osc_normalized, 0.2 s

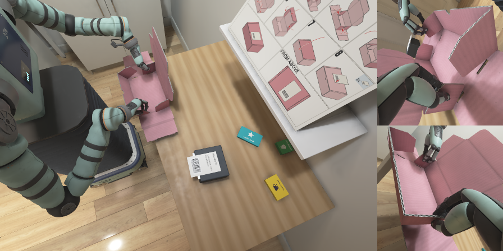R 367 -130 805, 23 5 -97, 78 59 22, 5, tips 11 33 103, 18 47 103, 4 52 105. L 450 99 790, 35 0 -94, -1 100 0, 0, tips 14 -34 104, 17 -43 106, 3 -44 105. Base. Camera 418 -537 1506, 15 36 -92, 93 -36 1

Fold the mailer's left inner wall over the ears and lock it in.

[-0.025, 0.161, -0.012, 0.022, 0.108, -0.321, 0.67, -0.006, -0.084, 0.021, 0.000, 0.038, 0.009, 0.000, 0.020, 0.008, -0.001, 0.002, 0.000, 0.000, 0.000, 0.000, 1.00, 0.000, 0.000, 0.000, 0.000, 0.000, 0.000, 0.003, 0.006, -0.006, 0.000, 0.000, 0.000]
